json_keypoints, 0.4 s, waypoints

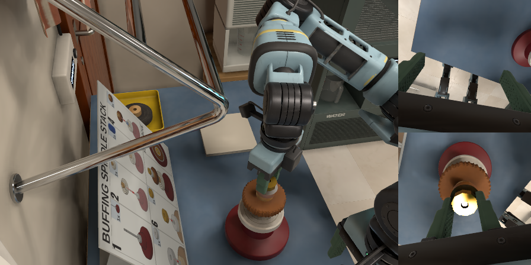R 429 -206 197, 1 0 -100, -86 -50 -1, 33. L 428 57 276, 0 0 -100, 0 -100 0, 110. Base. Camera 730 188 828, -25 -65 -72, -94 34 2
{"right": {"points": [428.2, -206.2, 317.4, 451.7, -193.0, 197.5, 406.2, -219.5, 197.3]}, "left": {"points": [428.4, 57.2, 396.3, 428.4, -7.8, 276.2, 428.4, 122.2, 276.3]}, "base": [0.0, 0.0, 0.000]}

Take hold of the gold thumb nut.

{"right": {"points": [428.5, -205.8, 317.5, 461.1, -210.2, 197.6, 397.0, -202.2, 197.3]}, "left": {"points": [428.3, 57.5, 396.1, 428.4, -7.5, 276.1, 428.3, 122.5, 276.1]}, "base": [0.0, 0.1, 0.000]}
